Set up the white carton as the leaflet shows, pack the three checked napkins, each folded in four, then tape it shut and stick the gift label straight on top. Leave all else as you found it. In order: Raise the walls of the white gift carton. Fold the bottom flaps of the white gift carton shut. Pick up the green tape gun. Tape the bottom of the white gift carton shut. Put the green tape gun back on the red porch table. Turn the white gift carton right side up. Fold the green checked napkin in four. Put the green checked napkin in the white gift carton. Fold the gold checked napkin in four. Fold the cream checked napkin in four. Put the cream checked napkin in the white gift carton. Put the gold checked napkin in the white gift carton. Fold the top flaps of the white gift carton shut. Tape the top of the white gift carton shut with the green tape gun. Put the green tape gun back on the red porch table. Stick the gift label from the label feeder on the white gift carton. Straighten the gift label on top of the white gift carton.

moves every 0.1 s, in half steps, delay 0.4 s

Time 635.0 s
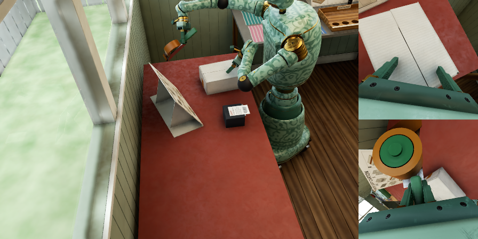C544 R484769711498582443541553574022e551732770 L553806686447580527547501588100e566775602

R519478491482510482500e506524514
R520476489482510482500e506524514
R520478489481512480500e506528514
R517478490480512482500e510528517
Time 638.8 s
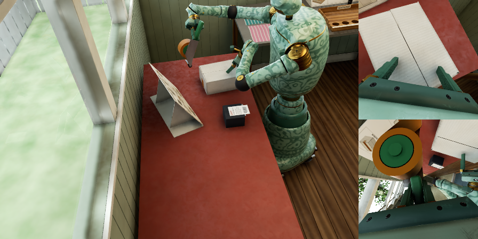C544 R503756694503548412584547528022e568750764 L553806686447581527547501588100e563774603

L494510521499498498500 B497516491
L494510521499498498500 B497516492
L493510523499498498500 B498517492
L493510523499498498500 B498517491
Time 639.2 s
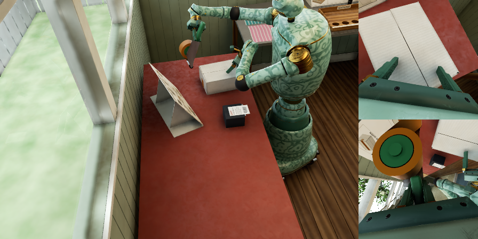C544 R505756691501548412584547526022e571750759 L553806686447581527547501588100e562774602

L494510521498498499500 B497516491
L494510521498498499500 B497516492
L494510521499498498500 B498516492
L494510521499498498500 B498515492
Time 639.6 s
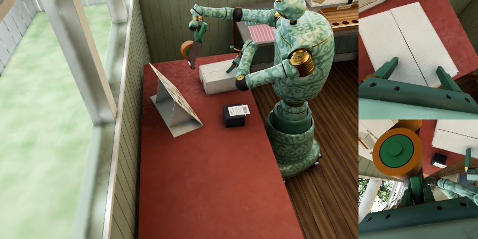C544 R507756687498548412585547524022e575750754 L553806686448581527547501588100e563773602

L495510519499498498500 B497515492
L494510521499498498500 B497515493
L496510520 B498513493
L497510518498498499500 B498513493
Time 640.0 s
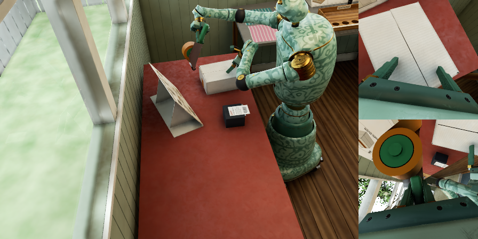C544 R509756684496548412586547522022e579750749 L553806686447581527547501588100e563773602

L497510518 B498513493
L497510518499498498500 B498512494
R500496500499500504500 L498510516 B498511494
L498510516499498498500 B498511494
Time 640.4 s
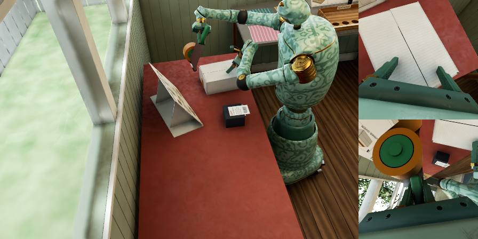C544 R511756681494548413586547520022e582750744 L553806686448581527547501588100e564772602

R501498502 L498510514 B499510495
L499510512 B499509496
L499510512499500498500 B499508496
L499510510 B499508496
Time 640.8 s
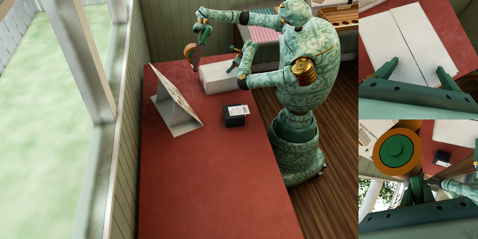C544 R512756678492548413586547518022e584750740 L554806686448581527547501588100e565772602

L499510510498500499500 B499507496
L500510508 B499505497
L500510506499500498500 B499504498
L500510506 B499504498
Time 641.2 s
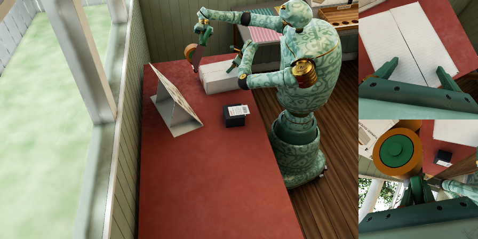C544 R513756676490548413586548517022e586750737 L554806686448581527547501588100e566771601

L501510504 B499503499
B500502499
hold
L502510501
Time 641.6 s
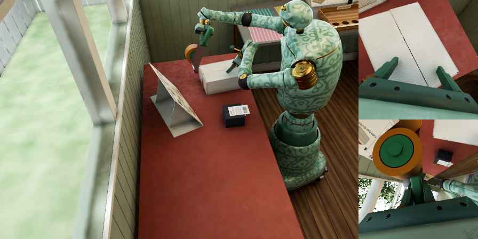C544 R513756675490548413587548516022e587750735 L554806686447581527547501588100e567771601

hold
hold
hold
R498512499501500498500 L500500500500500500500
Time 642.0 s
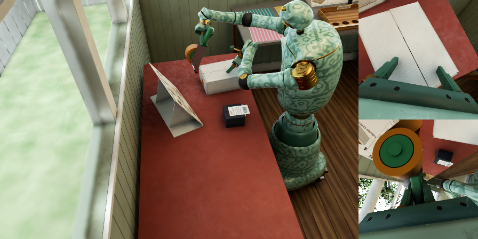C544 R513756675489548413587548515022e588750734 L554806686448581527547501588100e567771601

R496528499500500494500e489520487 L500502500
R496532499500500492500e492524485
R496532499500500492500e490520485 L500508500
R497530497502500492500e490520483 L500510500
R495532496502500492500
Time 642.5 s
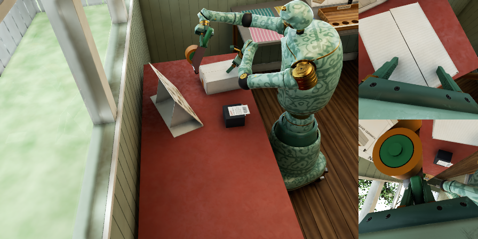C544 R513758674490549413588546516022e588750734 L554806686447581527547501588100e567770601

R488528497500500492500
R484524498501500488500
R482520497502500486500e474500459
R482522497503500488500e471504454
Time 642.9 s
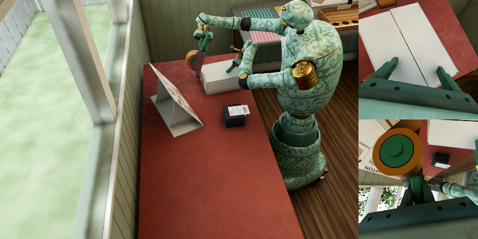C544 R512766674494550414591539516022e585755730 L554806686447580527547501588100e567770601

R480524496503500488500e472496453
R482520497501500488500e472488453
R490512497
R498502499501500498500
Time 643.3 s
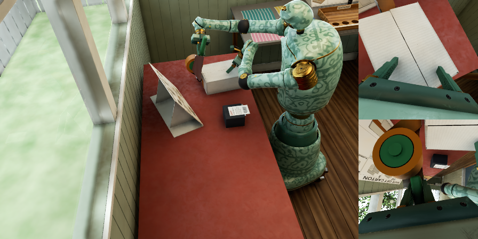C544 R509772673500552414594529517022e581755723 L554806686447581527547501588100e567770601

hold
hold
hold
hold
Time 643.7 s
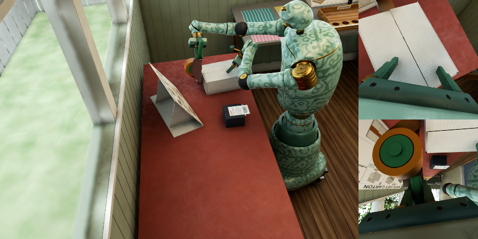C544 R506776673504553415596521517022e576754714 L554806686447581527547501588100e567771601

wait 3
R502498501 L500508500
R504498499 L500510500
R505498497e507514504
R504498499e508516502 L500512500
R506498502
R508496502
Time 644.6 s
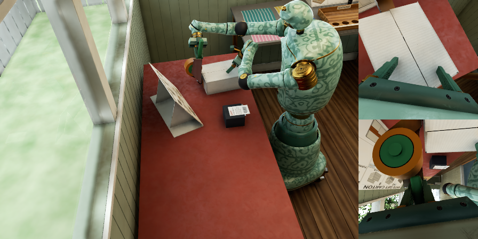C544 R506776673504553415596521518022e576754714 L554806686447581527547501588100e567771601

R508498502
R505500504
R507498504
R508498502
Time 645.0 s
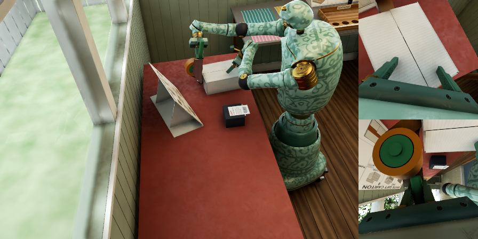C544 R507776672504553415596521517022e577756715 L554806686447580527547501588100e567771601

R506498502
hold
R503498503501502496500
hold
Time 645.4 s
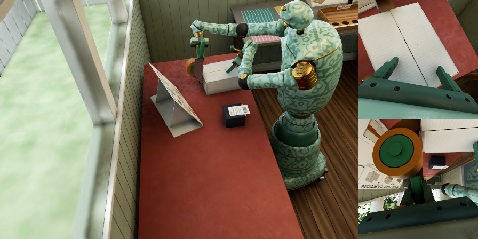C544 R508776673503553415596523517022e578758718 L554806686447580527547501588100e567771601

hold
R506492502501500498500
R508484500
R510480503498500499500
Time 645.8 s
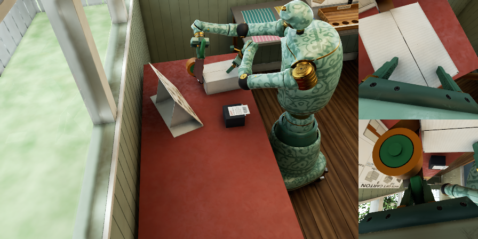C544 R509776673502553415596523517022e579759718 L554806686447580527547501588100e567771601

R512478503498500499500
R512480503500500500500
R510482503500500500500
R512484503500500500500
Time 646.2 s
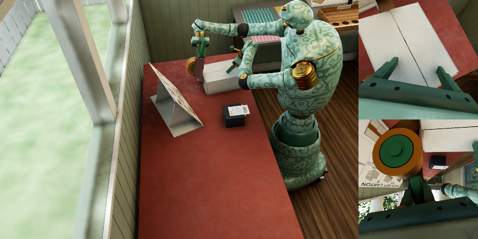C544 R509774673501553415595525517022e579759720 L554806686447580527547501588100e567771601

R513486504499500502500
R513490504499500502500
R513490504499500502500
R513488504498500501500
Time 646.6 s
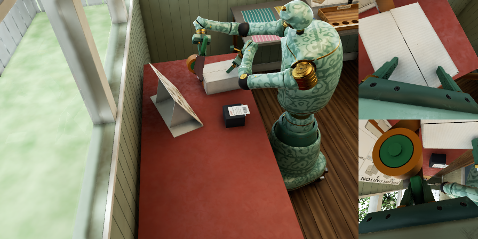C544 R511770673500552414594528517022e581760722 L554806686447580527547501588100e567771601

R513490504499500502500
R516492502499500502500
R517492505499500504500
R517492505499500504500
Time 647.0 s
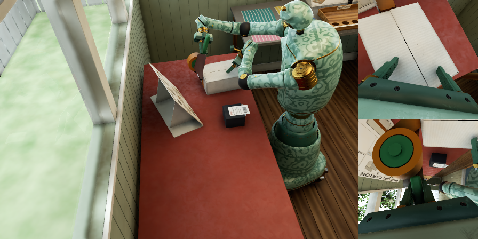C544 R513768673497551414593533517022e584762725 L554806686447580527547501588100e567771601

R517492505499500504500
R517492505499500504500
R518494503499500502500
R518494503499500502500
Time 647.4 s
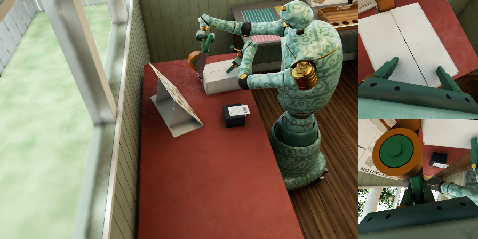C544 R516766674494550414591539516022e587764728 L554806686447580527547501588100e567771601

R517496505499500502500
R517498505499500502500
R519498505499500502500
R520498504499498502500
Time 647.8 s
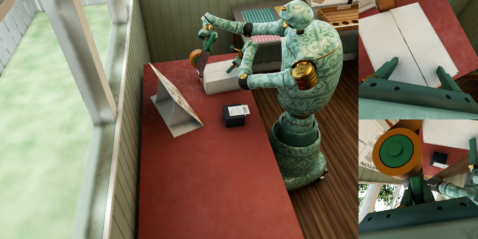C544 R519765674491549413588544516022e590766731 L554806686447580527547501588100e567771601

R520500504499498502500
R520502504499500502500
R519504505498500499500
R519504505499500498500e513512506
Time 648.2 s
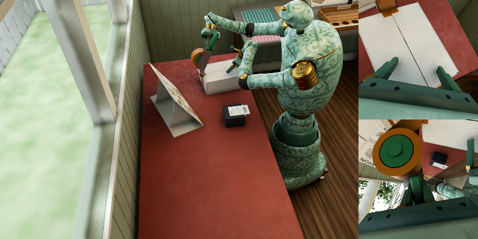C544 R523764675488547413586549515022e594769734 L554806686447580527547501588100e567771601

R518506503501500498500
R518508503500500500500
R515508504500500500500
R510506503
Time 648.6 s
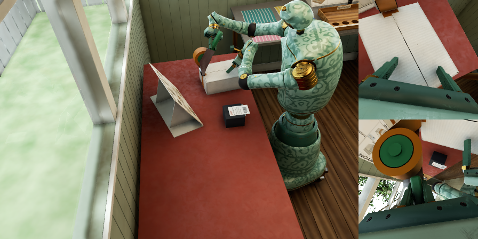C544 R527764676487546412583554515022e597771736 L554806686447580527547501588100e567771601

hold
hold
R508504502
R515504504
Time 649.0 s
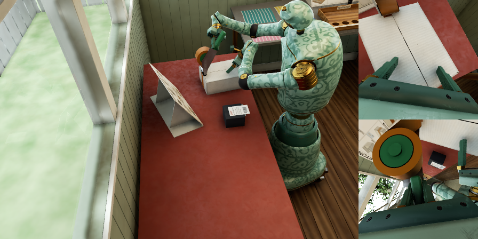C544 R531764676485545412582556515022e601774738 L554806686447580527547501588100e567771601

R517504505
R517504505
R520504504500500494500
R522504504
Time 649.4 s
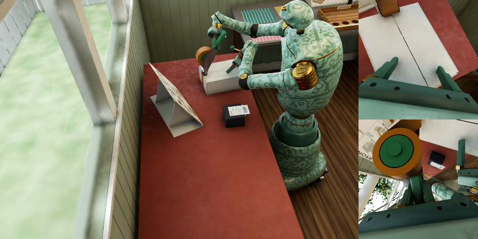C544 R532764677485545412582556515022e602774739 L554806686447580527547501588100e567771601

R524504505
R524504505
R524504505
R524504505
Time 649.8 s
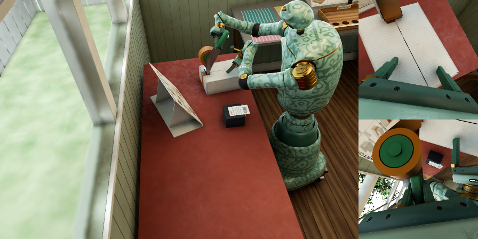C544 R536764677485545412582556515022e605774741 L554806686447580527547501588100e567771601

R523504507
R523504507
R524504505
R524504505
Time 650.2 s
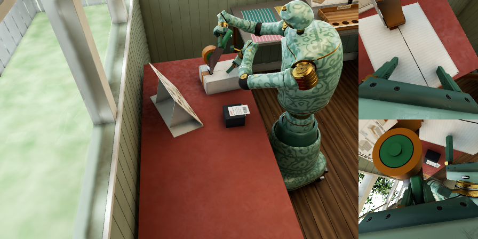C544 R541764678485545412582556514022e610774744 L554806686447580527547501588100e567771601

R522504504e515502506
R522504504
R513504504
hold
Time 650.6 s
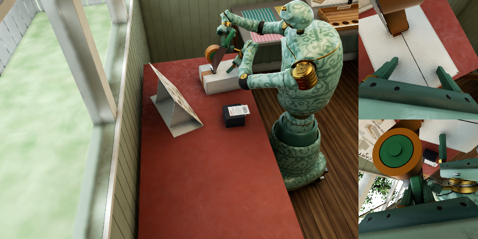C544 R547764679485545412582556514022e615774747 L554806686447580527547501588100e567771601

hold
hold
L501508498506504493496
L502502494513508491492
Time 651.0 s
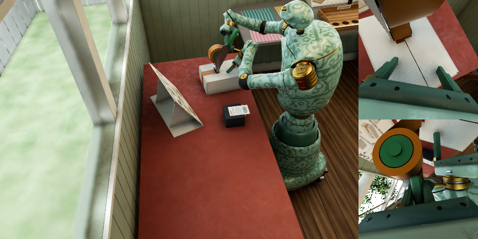C544 R551764680485545412582555515022e619774748 L554806686447580527547501588100e567771601

L502500492518510488500
L502500492518510488497
L503502490512514493500
L505506491509522498500
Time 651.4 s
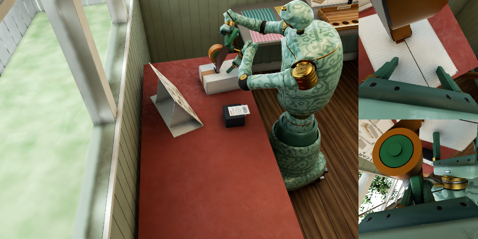C544 R551764680485545412582555515022e619774748 L553806685449580531549498587092e566771600

R500504500502500494500 L505508489506524502500
L501508488504524501496
L499510487504524501500
L501508488506524502500
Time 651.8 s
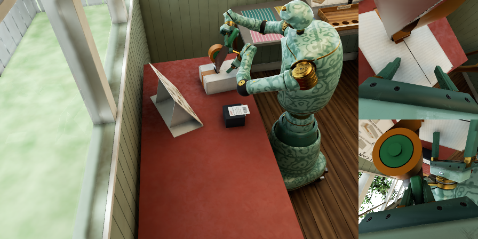C544 R551764680485545412582555515022e619774748 L554805684456578544558487581089e563773591

L501508488504522501500
L500510485504522501496e492498462
L500510485503524503500
R498506499 L504510487503524503500
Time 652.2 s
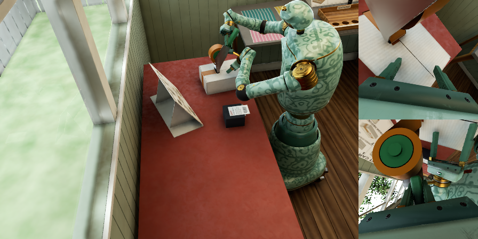C544 R551764680486545412582555515022e618774748 L556804682464575555573486567083e561775583

L502508486504522501500
L502508486504522501496
L502508484502524501500
L506508485502524501500
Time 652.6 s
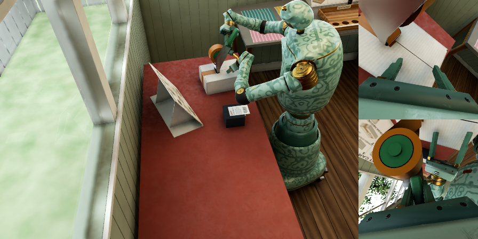C544 R551764680486545412582555515022e618774748 L557805680472572564585486552078e559775575

L506508485504522501500
L506508487503522503497
L505510489500516506500
L506512493499508510500
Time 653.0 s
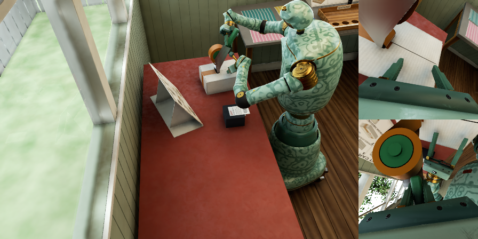C544 R551764680486545412582555515022e618774748 L558805678483569571593488534074e558774568

L505514495499504512500
L504514495499506512500
L501512496498504506500
hold
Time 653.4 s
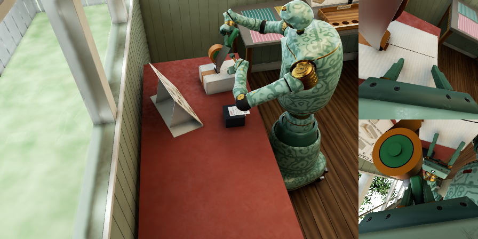C544 R551764680486545412582555515022e618774748 L559805676490566575598493520072e558774563

hold
R508506502
R517506505501500498500
R521506506 L501510498
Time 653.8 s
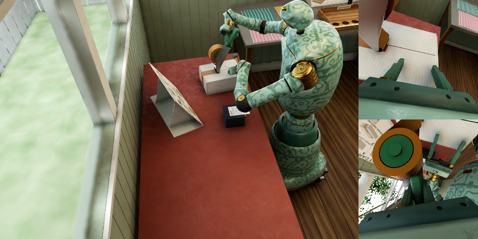C544 R551764680486545412582555515022e618774748 L559806675487564575599501517072e558775562

R521506506499500498500
R521506506 L500512500
R522506504 L500512500
R522506504501500498500
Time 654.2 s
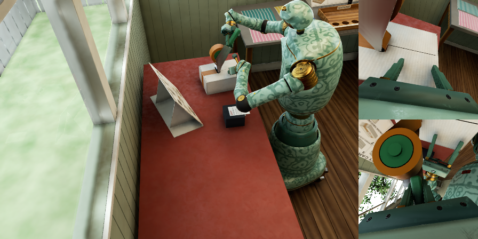C544 R553764680485545412582556515022e621774749 L559806675487564575599501517072e558775562

R522506504
R521506506501500498500
R521506506e522502504
R522506504501500498500
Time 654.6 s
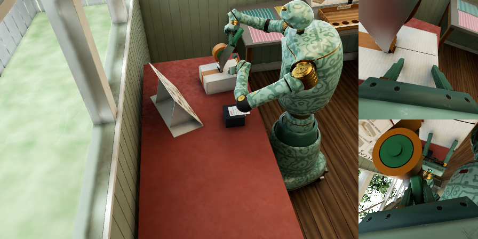C544 R558764681484544412581557514022e626774751 L559806675487564576599501517072e558775562

R522508504500500500500
R522508504
R522506504499498498500
R522506504
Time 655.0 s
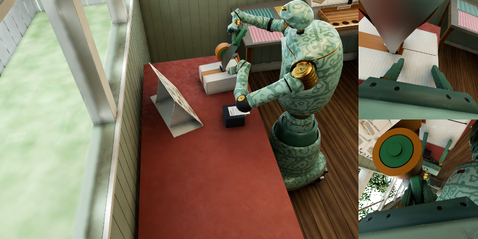C544 R563765682483544412579559514022e632774752 L559806675487564576599501517072e558775562

R522506504501500498500
R522508504501500498500
R522506504501500498500
R522506504
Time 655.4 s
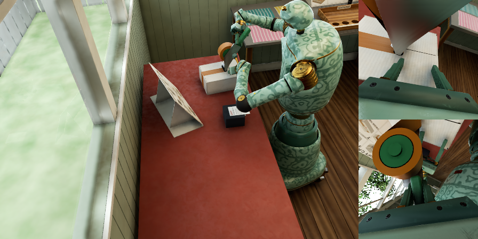C544 R568766683482542411578562514022e638774753 L559806675487564576599501517072e558775562

R521506506499500498500
R521508506
R522506504501500498500
R522506504
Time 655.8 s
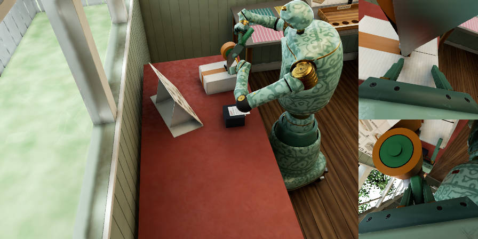C544 R573766684481542411576563514022e644774754 L559806675487564576599501517072e558775562

R522506504499498498500
R522508504499498498500
R522506504499500498500
R522506504
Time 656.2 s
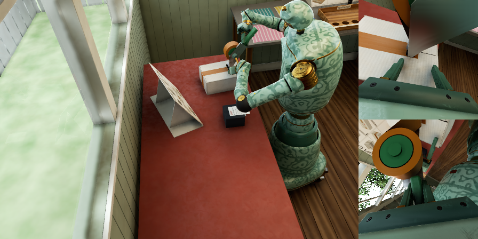C544 R577767685479541411575565513022e650776753 L559806675487564576599501517072e558775562

R522506504501500498500
R522508504
R522508504501498498500
R520506504499498498500
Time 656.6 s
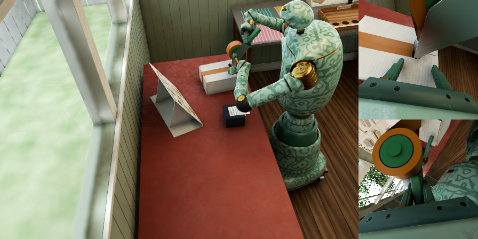C544 R582767686479540411573567513022e655779751 L559806675487564576599501517072e558775562

R520506504
R522506504499500496500
R522508504501500498500
R522508504
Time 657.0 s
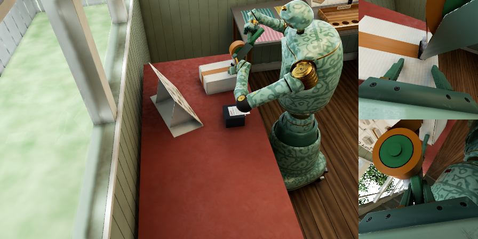C544 R587768687478539411571569513022e660782748 L559806675487564576599501517072e558775562

R519506505499500496500e517508490
R519506505499500498500e518508488
R520506504e518504488
hold
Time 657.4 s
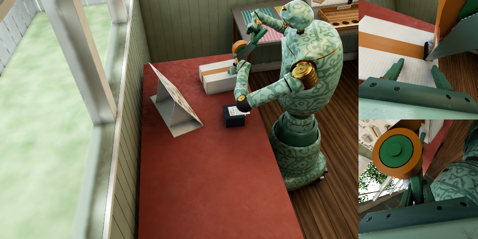C544 R592769687477538411569571513022e665784745 L559806675487564576599501517072e558775562

R504504501
hold
R499504502
hold
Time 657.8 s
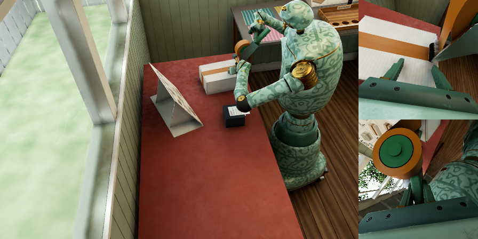C544 R596769688476537410568572512022e669787742 L559806675487564576599501517072e558775562

R506504502501500496500
R510506503501500498500
R512506503499500498500
R513504504499500498500
R512504503501500498500
